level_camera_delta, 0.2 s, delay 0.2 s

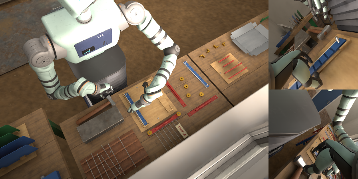R -152 930 413, 11 98 -15, 80 0 59, 29, tips 12 11 105, 12 68 106, 5 37 62. L 7 995 342, -1 100 3, 85 -1 52, 21, tips 14 -17 91, 13 -64 91, 5 -36 59. Base. Camera 1001, 0 90 43, 100 0 0

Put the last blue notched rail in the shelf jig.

R500500500500500500499t500500500i500500500m500500499 L500481499500500500499t500500500i500502500m500500503 B500500500
